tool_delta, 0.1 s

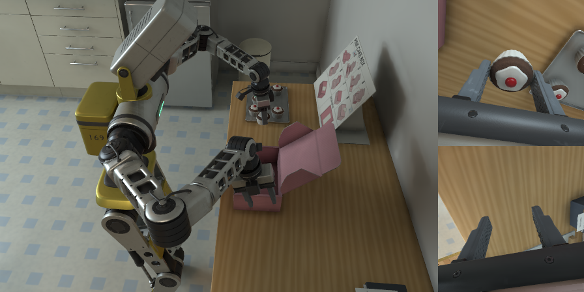R 114 907 745, 30 95 -2, 95 -31 -7, 57. L 168 1024 1269, 14 99 1, -8 0 100, 56. Base. Camera 1140, -1 68 73, 100 1 0

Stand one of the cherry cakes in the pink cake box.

R500500500 L522452491502500512497
